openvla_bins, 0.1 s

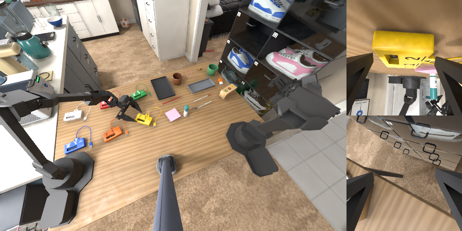R 574 -149 678, 7 -12 99, 72 69 3, 66. L -216 3 724, 74 54 41, 32 -81 49, 66. Camera 653, 0 -52 -86

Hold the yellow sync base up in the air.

128 128 128 128 128 128 255 131 130 130 128 128 129 255
